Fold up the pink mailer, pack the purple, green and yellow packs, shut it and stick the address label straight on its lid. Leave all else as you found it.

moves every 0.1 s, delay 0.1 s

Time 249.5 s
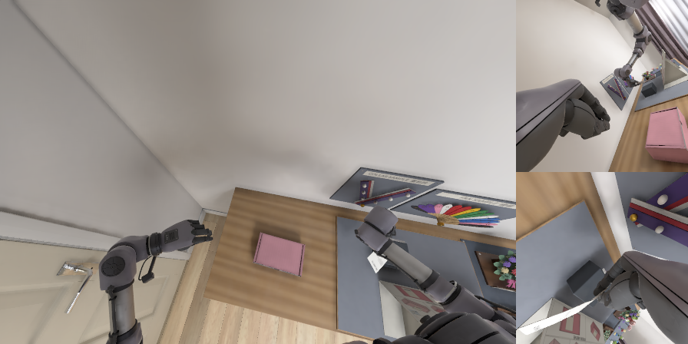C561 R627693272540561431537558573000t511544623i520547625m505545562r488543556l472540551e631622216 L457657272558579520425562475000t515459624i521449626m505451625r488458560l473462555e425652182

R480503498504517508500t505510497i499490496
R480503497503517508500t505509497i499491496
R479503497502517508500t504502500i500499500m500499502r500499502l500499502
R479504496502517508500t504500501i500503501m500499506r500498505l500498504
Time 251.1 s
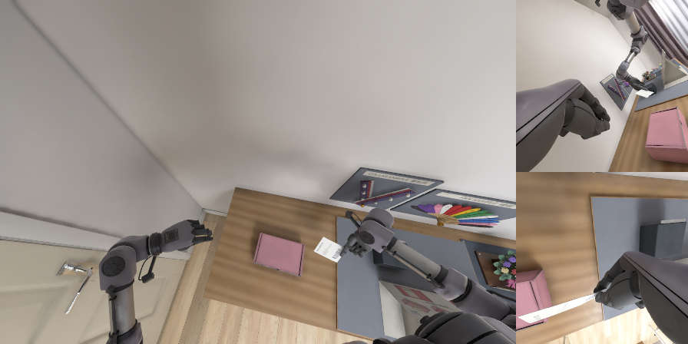C561 R586699264441558444562577514000t513542624i521550626m505544569r489541561l473538555e635618220 L457657272558579520425561475000t515459624i521449626m505451625r488458560l473462555e425652182

R477504494495517505500r500500497l500500498
R477504494494517505500m500500497r500501497l500501498
R477504495493517505500t503511496i499488495m500500497r500501497l500501498
R477503495492517505500
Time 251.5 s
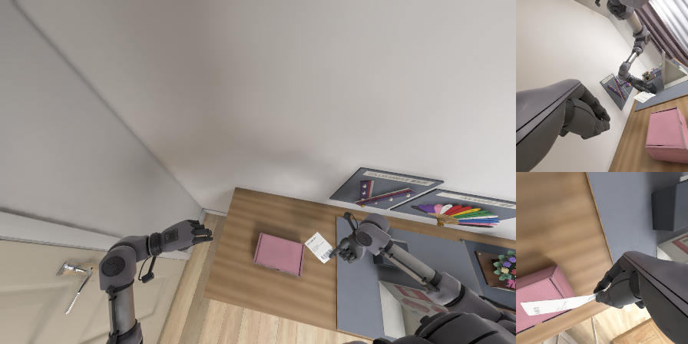C561 R576700263426550456558581495000t512542625i521549625m505544567r488541559l473539554e632622216 L457657272558579520425561475000t515459624i521449626m505451625r488458560l473462555e425652182

R477503494491516505500m500500497r500501498l500501498
R478503495491515505500
R478503495491516505500
R478503494490516505500
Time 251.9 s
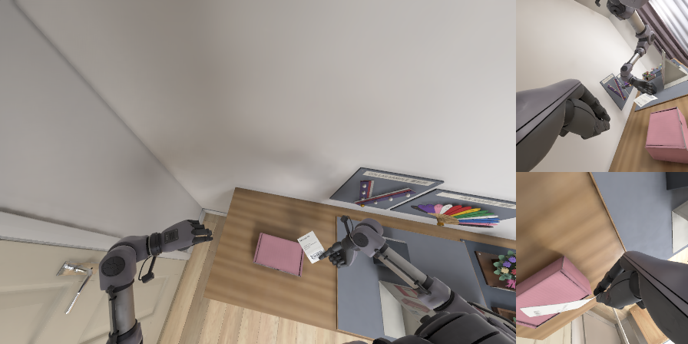C561 R566701261413540470548583471000t511543624i520548625m505544564r488543557l472540552e627627212 L457657272558579520425561475000t515459624i521449626m505451625r488458560l473462555e425652182

R478503494489515505500i499490496m500501499
R478503495489514505500
R479502495489514505500
R480502495488513505500
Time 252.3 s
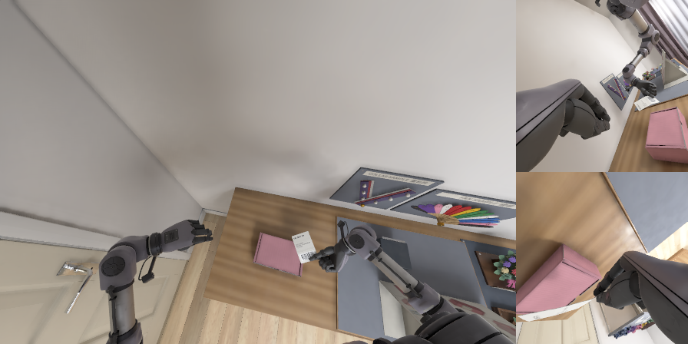C561 R555702259405529488530579447000t511543624i520547625m505545563r488543556l472541551e622632208 L457657272558579520425561475000t515459624i521449626m505451625r488458560l473462555e425652182

R480502495487513505500
R480502495487512505500
R481502495487512505500
R482501496487512505500
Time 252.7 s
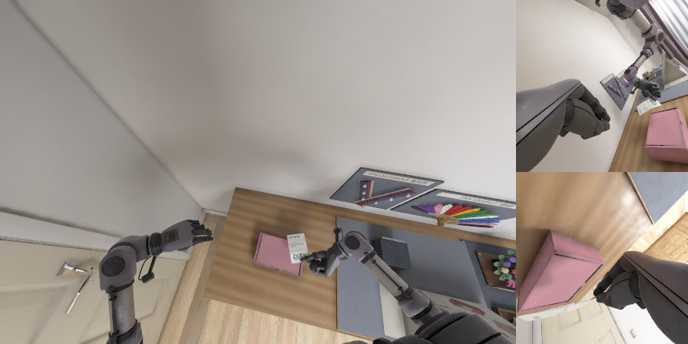C561 R547703257402521501515570430000t511543624i520547624m505545562r488543556l472541551e616636205 L457657272558579520425561475000t515459624i521449626m505451625r488458560l473462555e425652182

R483501496486511505500
R483501496485510505500
R483501496485510506500
R484501497485509506500
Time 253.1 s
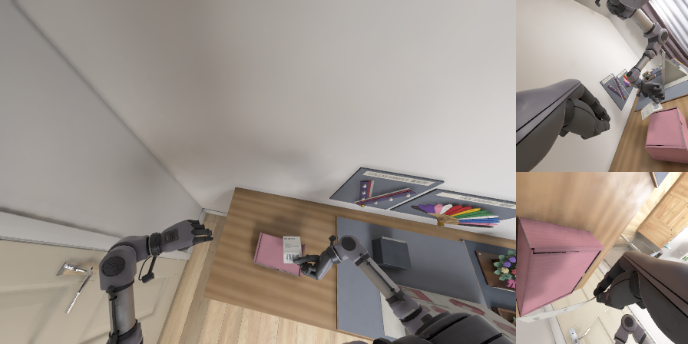C561 R539703256402516514496554416000t511543624i520547624m505545562r488543556l472541551e611640203 L457657272558579520425561475000t515459624i521449626m505451625r488458560l473462555e425652182

R485501497484509506500
R487501497485507505500
R493501498491504503500t505512496i499491496
hold
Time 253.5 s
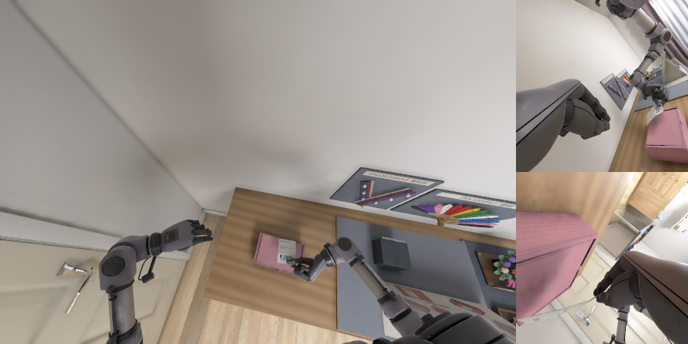C561 R531704255404512525479530407000t511543624i520547624m505545562r488543556l472541551e606643202 L457657272558579520425561475000t515459624i521449626m505451625r488458560l473462555e425652182

hold
R499502500501502502500
R499505499501505504500
R499507499501506505500
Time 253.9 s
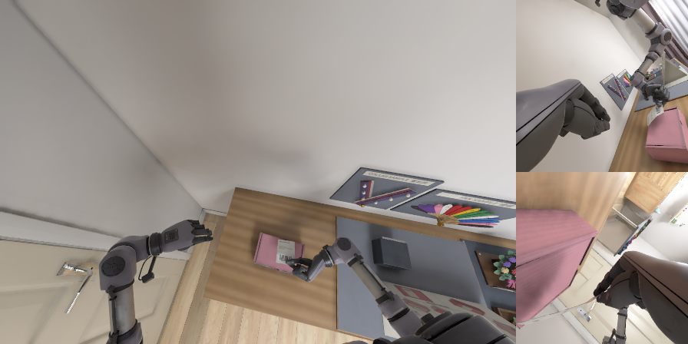C561 R531704255404511528476527407000t511543624i520546624m505545562r488543556l472541551e605643201 L457657272558579520425561475000t515459624i521449626m505451625r488458560l473462555e425652182

R499506500501506505500
R500503500501504503500
hold
R500500500
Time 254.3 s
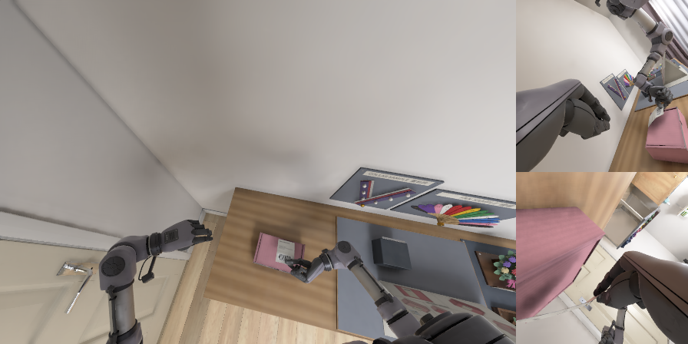C561 R530706255407504535467526409000t510543624i520546624m505545562r488543556l472541551e604643200 L457657272558579520425561475000t515459624i521449626m505451625r488458560l473462555e425652182

hold
hold
hold
R500504500
